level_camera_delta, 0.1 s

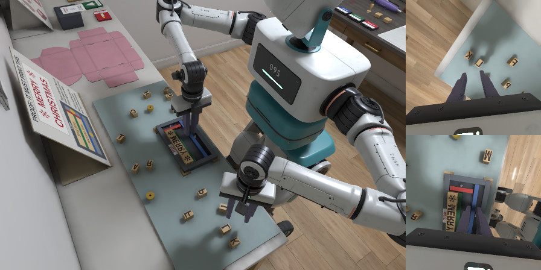R 5 777 694, 0 100 0, 86 0 52, 18. L 150 751 357, 0 100 0, -97 0 22, 40. Base. Camera 1626, 5 75 65, 100 -7 0

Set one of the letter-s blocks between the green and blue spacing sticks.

R493486514500501500518 L500500500500500500501 B500500500
